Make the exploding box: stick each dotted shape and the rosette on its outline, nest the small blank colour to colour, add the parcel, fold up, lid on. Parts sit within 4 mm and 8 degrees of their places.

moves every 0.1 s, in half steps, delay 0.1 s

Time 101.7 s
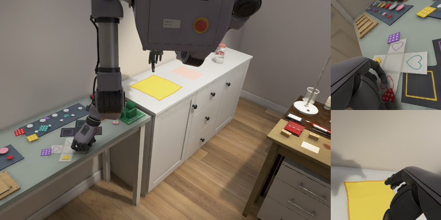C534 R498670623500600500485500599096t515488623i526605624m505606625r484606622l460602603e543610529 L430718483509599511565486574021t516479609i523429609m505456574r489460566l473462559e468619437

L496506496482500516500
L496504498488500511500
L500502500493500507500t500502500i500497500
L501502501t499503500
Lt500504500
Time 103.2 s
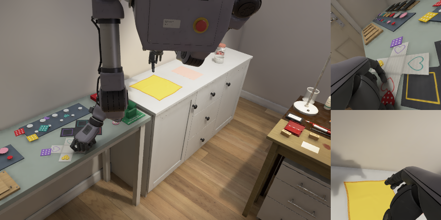C534 R498670623500600500485500599096t515488623i526605624m505606625r484606622l460602603e543610529 L428719482500600500566500575027t515483609i523426609m505456574r489460566l473462559e470621442

hold
hold
L505500506t500496500i500503500
L512500510499498501500t500497499
L519500518496494504500t500498500i500501500
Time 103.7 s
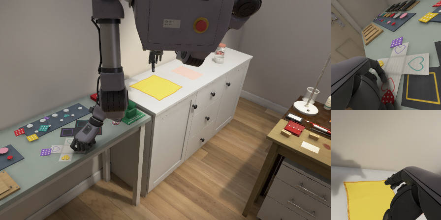C534 R498670623500600500485500599096t515488623i526605624m505606625r484606622l460602603e543610529 L429719482499600500566501575025t516481609i523427609m505456574r489460566l473462559e470621442

L525500521493494507500t500497500i500503500
L526500525493494507500t500497500i500505500
L524500524493494504500t500495500
L520500522494492503500t500497500i500505500
L518500519t500498500i500505500
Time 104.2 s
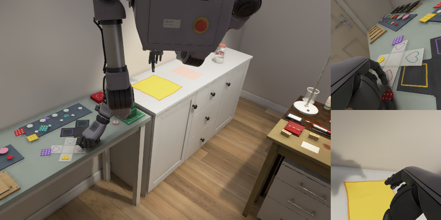C534 R498670623500600500485500599096t515488623i526605624m505606625r484606622l460602603e543610529 L434719487495600494562507578017t516476608i523433609m505456574r489460566l473462559e474622450

L515500513500496500500t500499500
L511500509t500498500
L505500506500498500500t500497500
Lt500496500
Lt500499499i500502499
